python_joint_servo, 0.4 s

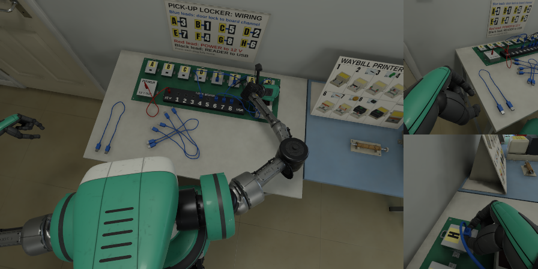R joints 85 69 -93 85 32 -79 153, 580 -568 55, 57 -24 -79, -34 -94 3, 2, tips 15 36 124, 16 62 126, 7 45 63, -10 43 56, -22 42 51. L joints 78 98 -66 88 143 -74 -26, 424 431 215, -19 -58 -79, -92 38 -5, 9, tips 15 -29 124, 15 -64 126, 7 -43 74, -10 -40 66, -21 -39 59. Torso joints 209. Base. Camera 43 -156 1061, 32 -4 -95, -14 -99 0
right.servo_j([1.488, 1.207, -1.614, 1.491, 0.565, -1.383, 2.671])
right.gripper.move(0.002)
right.move_thumb(0.015, 0.036, 0.124)
right.move_index(0.016, 0.062, 0.126)
right.move_middle(0.007, 0.045, 0.063)
right.move_ring(-0.010, 0.043, 0.056)
right.move_little(-0.022, 0.042, 0.051)
left.servo_j([1.362, 1.708, -1.157, 1.542, 2.500, -1.299, -0.445])
left.gripper.move(0.009)
left.move_thumb(0.015, -0.029, 0.124)
left.move_index(0.015, -0.064, 0.126)
left.move_middle(0.007, -0.043, 0.074)
left.move_ring(-0.010, -0.040, 0.066)
left.move_little(-0.021, -0.039, 0.059)
torso.move(0.209)
base.move(0.000, 0.000, 0.000)

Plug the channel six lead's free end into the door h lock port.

right.servo_j([1.469, 1.209, -1.617, 1.496, 0.550, -1.362, 2.712])
right.gripper.move(0.000)
right.move_thumb(0.019, 0.070, 0.108)
right.move_index(0.021, 0.028, 0.110)
right.move_ring(-0.011, 0.043, 0.056)
right.move_little(-0.021, 0.042, 0.051)
left.servo_j([1.362, 1.706, -1.156, 1.542, 2.498, -1.299, -0.442])
left.move_index(0.016, -0.064, 0.126)
base.move(0.000, 0.000, 0.001)
